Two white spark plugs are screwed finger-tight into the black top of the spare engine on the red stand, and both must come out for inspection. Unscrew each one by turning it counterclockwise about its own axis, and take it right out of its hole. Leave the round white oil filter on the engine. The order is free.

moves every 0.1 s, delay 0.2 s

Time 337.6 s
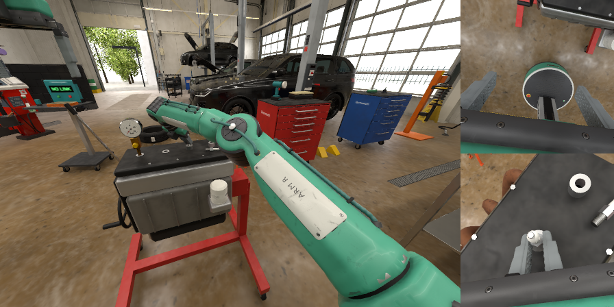C529 R450576419525582551590500456016e507536330 L400504338499600500594501533110e400485252

R501497496500470500500
R502497495499464500500
R502496495499461500500e549494514
R503496495499460500500e545502513
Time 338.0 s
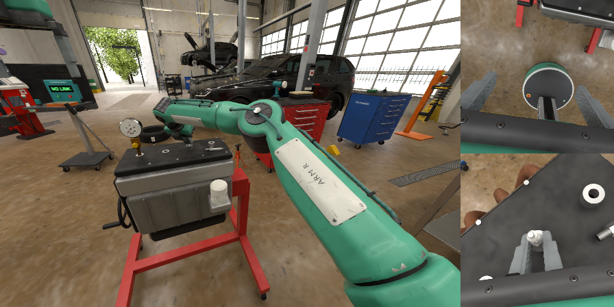C529 R450576419509581557599500484016e523528335 L400504338500600500594501533110e400485252

R503496495499460500500e541511513
R503496495500460499500e535520514
R504496496500459499500e527525513
R504495496500459500500e517528512 L501498497
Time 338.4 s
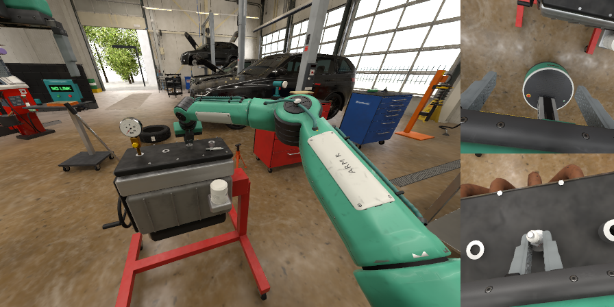C529 R450575418476582552591500541016e543527341 L400504338500600499594501533110e401485251

R505495497500459500500e506530510
R505496497500460500500e493531508
R504496498500462500500e477525504 L502499498
R503497499501466500500
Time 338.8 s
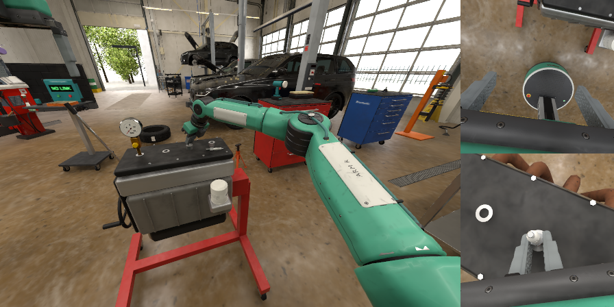C529 R450576418451582530552500585016e552539345 L400504338500600500594501533110e401485251

R503498499501472501500 L502499498
R503499499501480501500
R503499499500489501500
R503499499500497500521 L502499499
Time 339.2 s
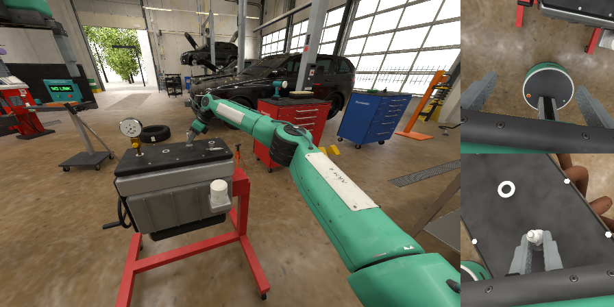C529 R450576418443582502504500600016e541547346 L400504338500600500594501533110e401485251

R504499499500502500500
R504498500500509500500
R504496499500519500500
R503495497501530500500e539485503
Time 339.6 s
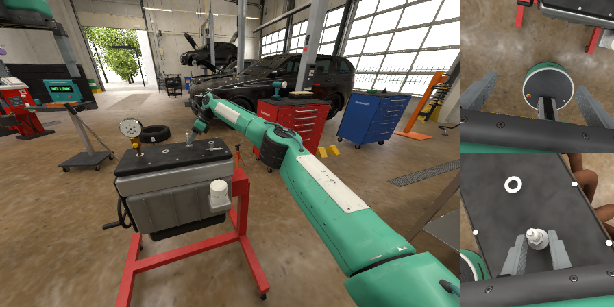C529 R450576418443582498496500600037e536548346 L400504338499600500594501533110e400485252

R503495496501539500500e533473498 L501499498
R502496495500543501500e518467493
R500498496499546501500e498466489
R499500497499547500500e480468487
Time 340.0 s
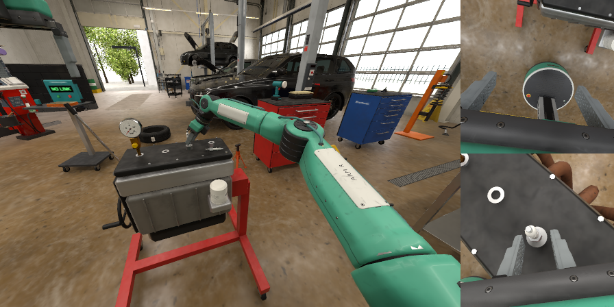C529 R451574418447582521536499593037e550541346 L400504338499600500594501533110e400485252

R498500498500550499500
R498499498500553500500e447479482
R499499499500554500500 L500499498
R499501501500552500500
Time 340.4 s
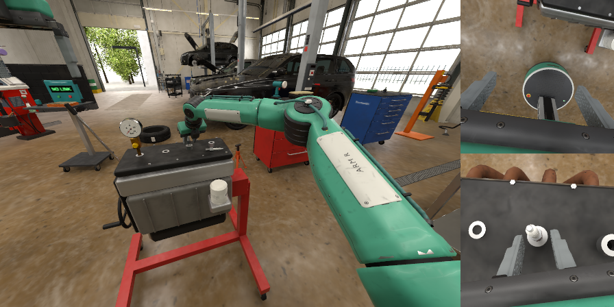C529 R451575417473582550587500549037e545526341 L400504339499600500594501533110e400485252

R499502502500545500500
R500503501500536500463
R502503500500524500500
R503502498500513500500 L502499499
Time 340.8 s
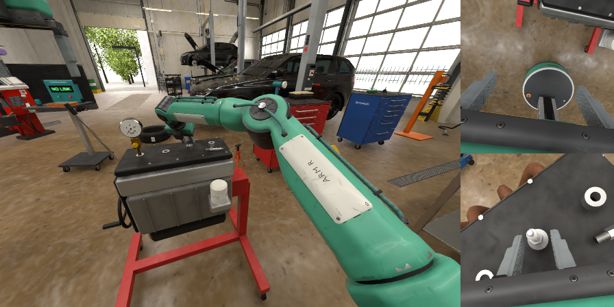C529 R450575419513582556597500478037e519528334 L400504338500600500594501533110e401485252

R502502498500504500500
R502502498499498500500
R501501498499491500500
R501500497499483500500
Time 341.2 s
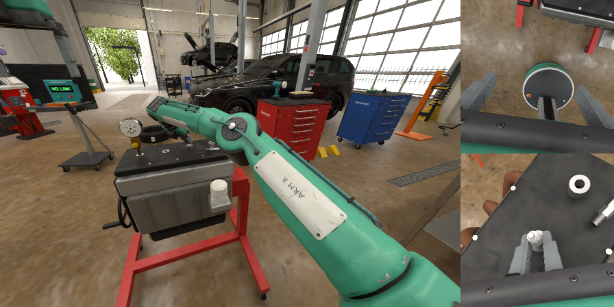C529 R450575419526582552589500455016e508535330 L400504338500600500594501533110e401485252

R501499496499474500500
R501498495499468500500
R502498495499463500500
R502498495499460500500
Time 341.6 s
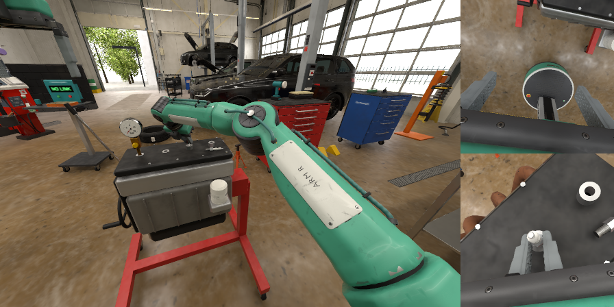C529 R450575419513581557597500477016e519529334 L400504338500600500594501533110e400485252

R503498495499459499500e544507514
R503497495499459499500e537513513
R504497495499460499500e531521513
R504497496499460499500e523527512
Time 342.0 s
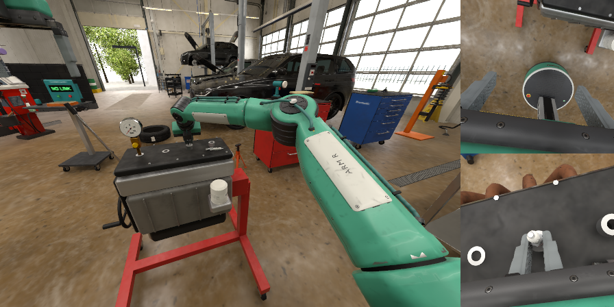C529 R450575418480581555594500533016e541527340 L400504338500600500594501533110e400485251

R504497496499459499500e513531510 L501498497
R505497497500459500500e501532510 L501498497
R504497498500460500500e486529506
R504498499500463500500e472523502
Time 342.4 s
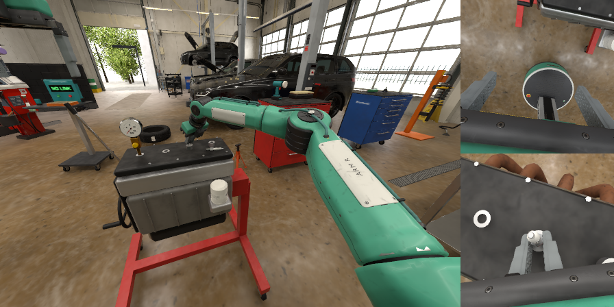C529 R450575418454582534560500580016e551537345 L400504338500600500594501533110e400485251

R503499499500469500500
R503500499501475501500
R503500499501484501500
R503501499500492500500
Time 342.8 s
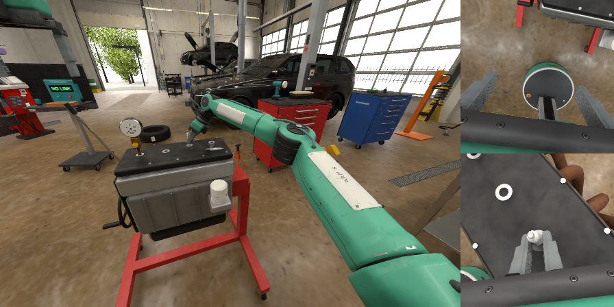C529 R450575418443582505510501599016e543546346 L400504338500600500594501533110e400485251

R503501499500497500500 L502499499
hold
R504501499
hold
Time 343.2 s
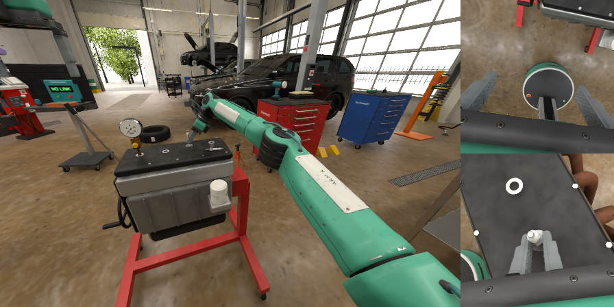C529 R449575418443582497495500600016e534548345 L400504338500600500594501533110e400485252

R503501499500500500521
R503501499500501500500
R503499499500504500500
R503496499500513500500
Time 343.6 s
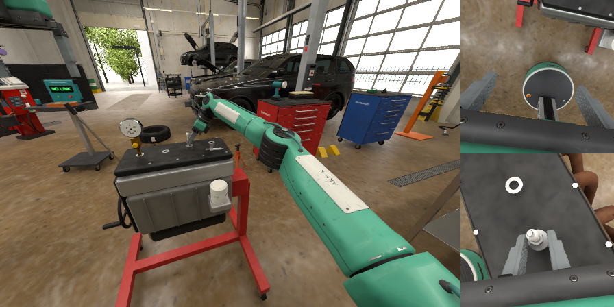C529 R450576418443582497495500600036e534548345 L400504338499600500594501533110e400485252

R504495498500524500500 L501499498
R504495496500534500500e538480501
R503496496500541500500e527469495
R502496496500545500500e509465492
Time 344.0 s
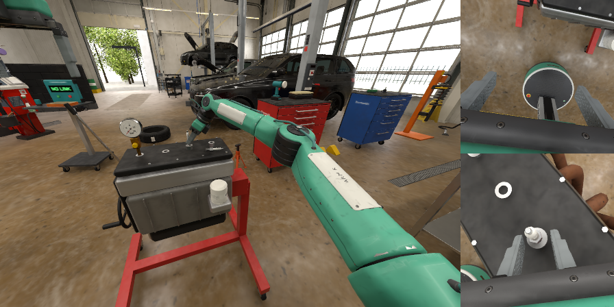C529 R451575418444582511520500598037e544546347 L400504338499600500594501533110e400485252

R499498496500546500500e491466488
R498499497500548500500e473468486
R498500498500551500500
R499500499500553500500e442484482
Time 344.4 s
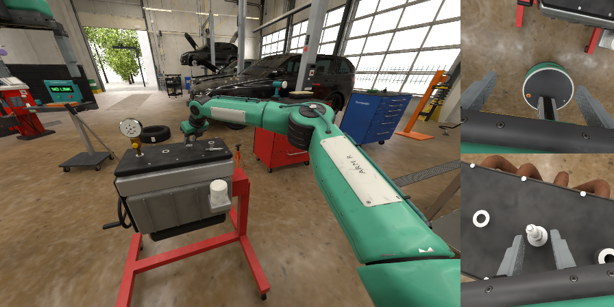C529 R451574418463582544576500565037e551531344 L400504338499600500594501533110e400485252

R499501500500553500500
R499501501500551500500
R500502502500543500500
R501503501500532500463
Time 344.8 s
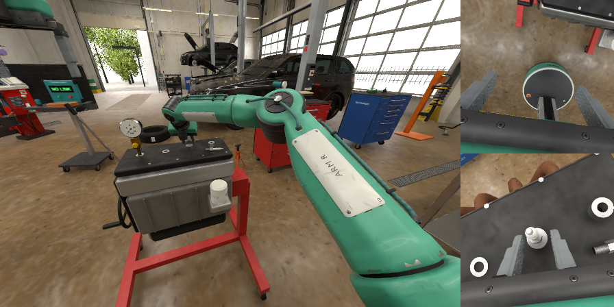C529 R450574418503582558600500495037e530524336 L400504338499600500594501533110e400485252

R502503499499519500500
R502502498499508500500
R502500498500501500500
R502500498500496500500
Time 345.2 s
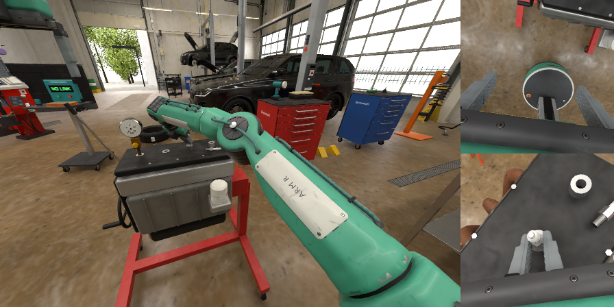C529 R450575419525582551590500456016e508535330 L400504338500600500594501533110e400485252

R501499498500488500500
R501498497500480500500
R501497497500472500500
R502496496500465500500
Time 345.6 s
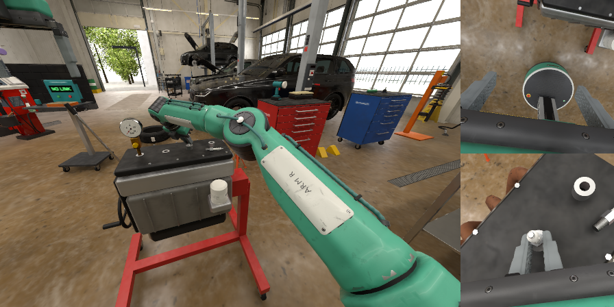C529 R450575419519582554594500466016e512533332 L400504338500600500594501533110e400485252

R502496495499461500500
R503496495499460500500
R503496495499460500500e542509513
R503495496500460500500
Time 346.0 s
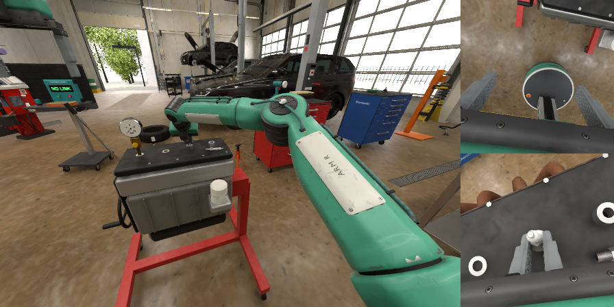C529 R450575418490582557598500518016e533526337 L400504338500600499594501533110e400485251

R504495496500460500500 L501498497
R504495496500460500500
R504495497500460500500e507529510
R504495497500460500500e494527507
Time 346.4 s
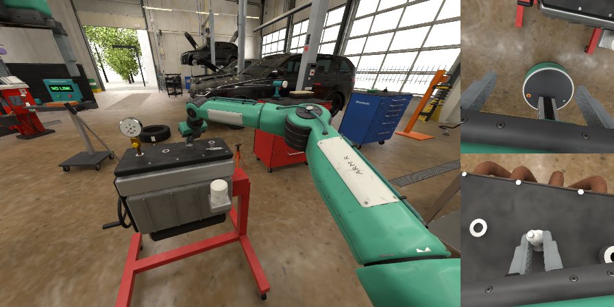C529 R450575418460582541572500570016e549532343 L400504338500600500594501533110e400485251

R504496498501461500500e480524505
R504497499501464500500
R503498499500471500500
R502499499500479501500 L502499498
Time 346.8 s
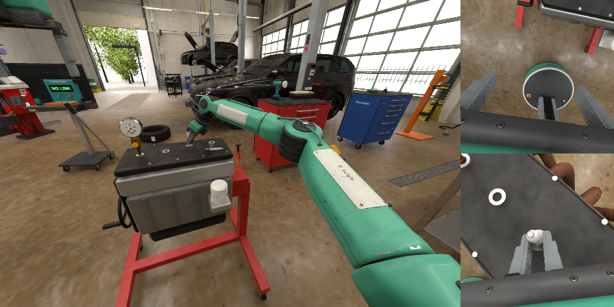C529 R450575418444582512522500598016e549543346 L400504338500600500594501533110e400485251

R503499499500488501500
R503499499500496501521
R504499499500501500500
R503498499500507500500 L502499499
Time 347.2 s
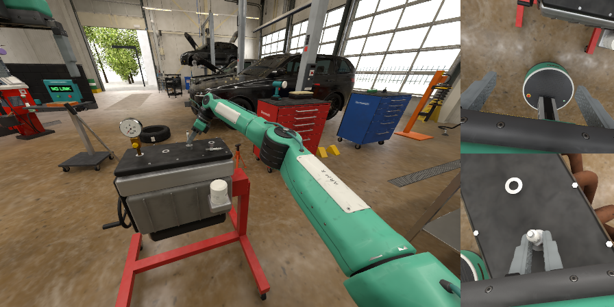C529 R450575418443582497495500600017e535547345 L400504338500600500594501533110e400485252

R503497499500518500500
R503496498501528500500e538488504
R503495496501537500500e534475499 L501499499
R502496495500542500500e519468494
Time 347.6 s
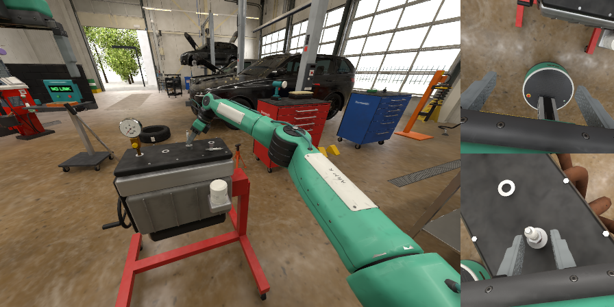C529 R450575419443582507513500599037e542547346 L400504338500600500594501533110e400485252

R501498496499545500500e501466490
R500499497499547500500e484467487
R498499498500550500500
R498499498500552500500 L500499498
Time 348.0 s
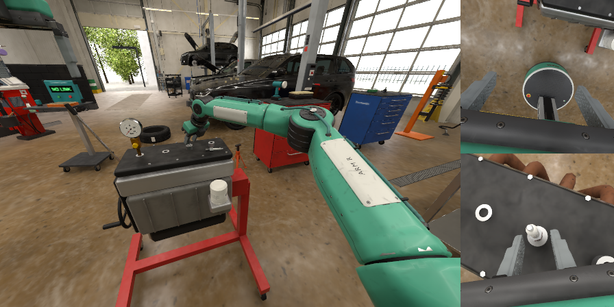C529 R451574418458582539568500573037e551534345 L400504338499600500594501533110e400485252

R498500499500554500500e438490481 L500499498
R499501500500553500500
R499501501500547500500
R500503502500538500463
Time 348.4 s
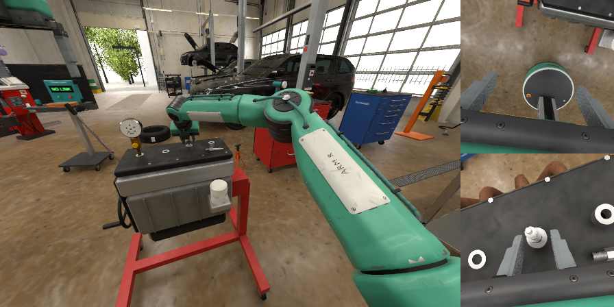C529 R450574418497582557600500506037e534524337 L400504338499600500594501533110e400485252

R502504501500527500500
R502502498500515500500 L502499499
R502502498499505500500
R501502498499499500500 L502499499
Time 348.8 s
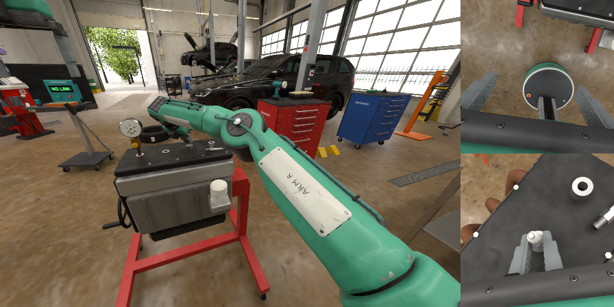C529 R450575419524582553591500458016e510533331 L400504338500600500594501533110e400485252

R501501498499493500500
R501500497499485500500
R501499496499476500500
R501499495499468500500
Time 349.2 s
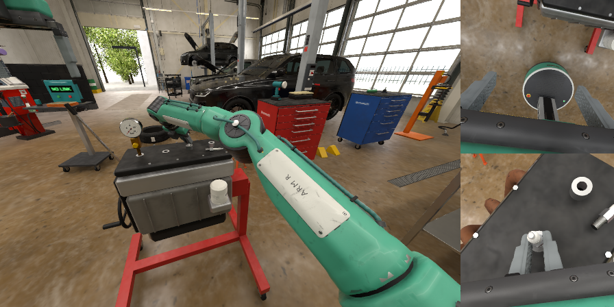C529 R450575419522581554592500462016e509534331 L400504338500600500594501533110e400485252

R502498495499463500500
R502498495499461500500
R503498495498460499500
R503497495499460499500e539513513
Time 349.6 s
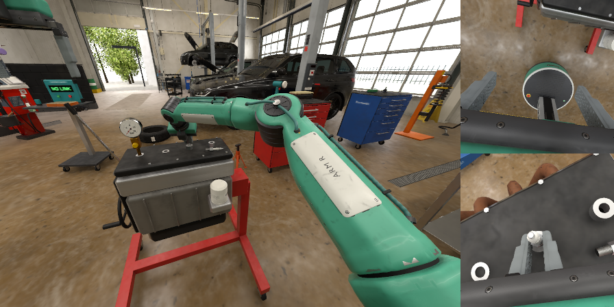C529 R450575419495581558600500509016e530526337 L400504338500600500594501533110e400485252

R504497495499459500500e533518513
R504497495499459499500e525525512 L501498497
R505497496499459499500e514529511
R505497496500460500500
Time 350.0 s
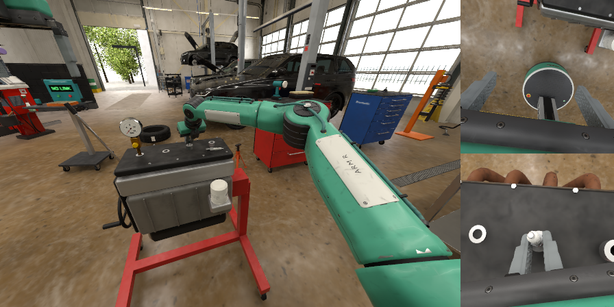C529 R450575418463581545578500563016e548530342 L400504338500600500594501533110e400485251

R505497497500461500500
R504498498500462500500
R504499499500466500500
R503500499500474500500
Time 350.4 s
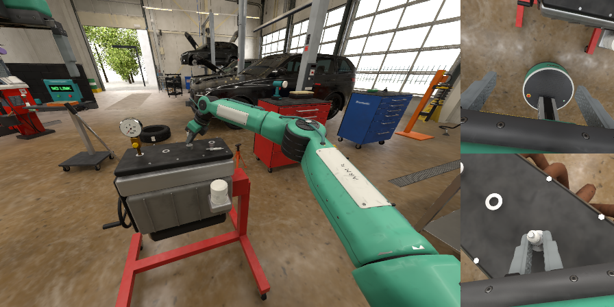C529 R450575418445582517530500595016e550542346 L400504338500600500594501533110e400485251

R503500499500483500500
R503501499501490500500
hold
L502499499
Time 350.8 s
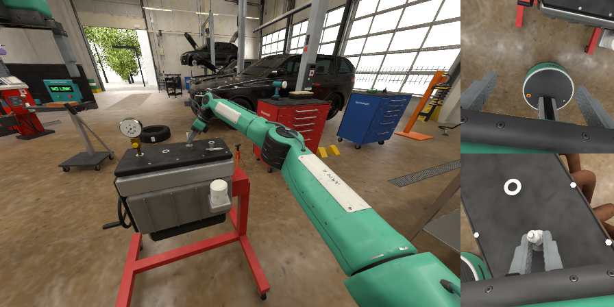C529 R449575418443582498496500600016e536547346 L400504338500600500594501533110e400485252

R504501499
hold
R504501499500500500521
R503501500500501500500
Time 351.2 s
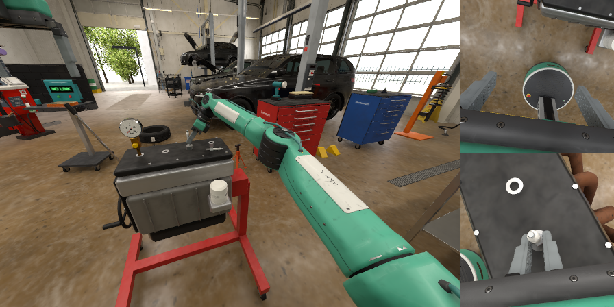C529 R449575418443582497494500600016e534548345 L400504338500600500594501533110e400485252

R503500499500503500500
R502497498500511500500
R504495498500522500500e535491504
R504494497500532501500e538481502 L502499499
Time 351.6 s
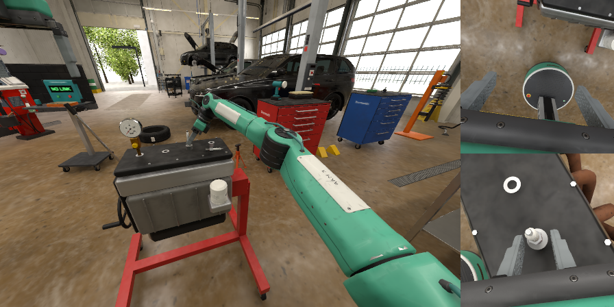C529 R450575418443582499498500600037e535548345 L400504338499600500594501533110e400485252

R504496496500539500500e529473497
R502497496500544500500e514468492
R499498496500546500500e495467489 L499500498
R499499497499548500500e477468486
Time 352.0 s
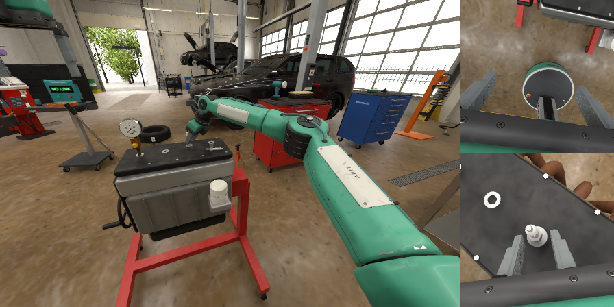C529 R451574418450582527546499589037e550540346 L400504338499600500594501533110e400486252

R498500498499551500500
R498499498500553500500
R498500500500553500500e434496481
R499501501500552500500
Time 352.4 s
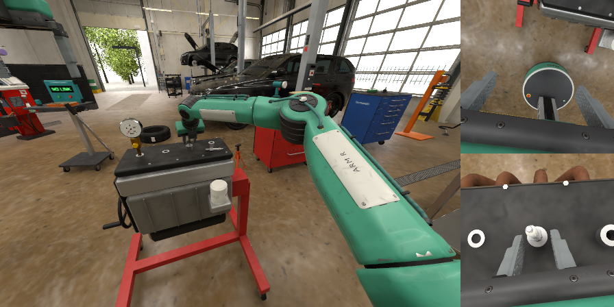C529 R450574418479582553593500536037e544526341 L400504338499600500594501533110e400485252

R500502501500544500500
R501503501500534500463
R502503500500521500500
R502502498500510499500
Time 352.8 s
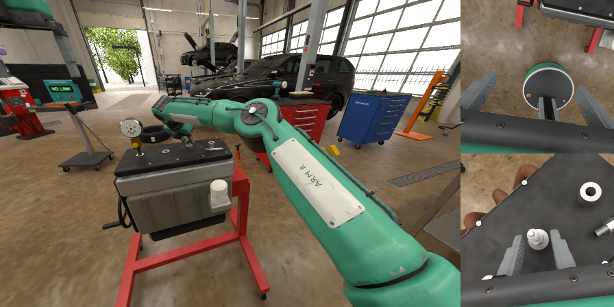C529 R450575419517582554595500469037e518528333 L400504338500600500594501533110e400485252

hold
R502500498500497500500 L502499499
R501499498500489500500
R501499497500482500500
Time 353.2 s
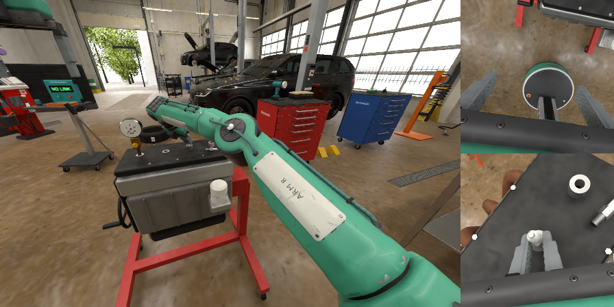C529 R450575419525582552590500456016e507536330 L400504338499600500594501533110e400485252

R501498497500474500500
R502497496499467500500
R502497495499462500500
R502496495499460500500
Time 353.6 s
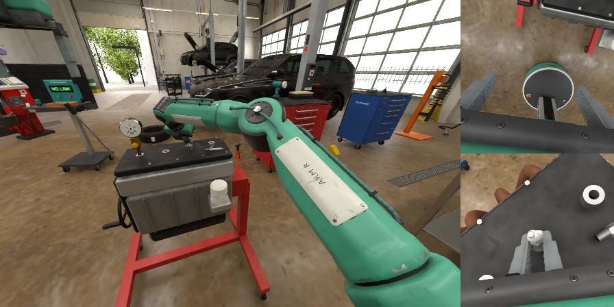C529 R450575419508581557599500485016e520528334 L400504338500600500594501533110e400485252

R503496495499459500500
R503496495499460500500
R504496496500460499500e529521512 L501498497
R504496496500459499500e520525511
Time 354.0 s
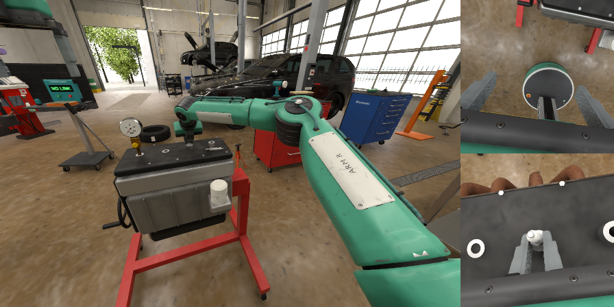C529 R450575418475582552590500543016e542527340 L400504338500600499594501533110e400485251

R504496497500459500500e510529510
R504496497500460500500
R504496498500461500500
R504497499500463500500
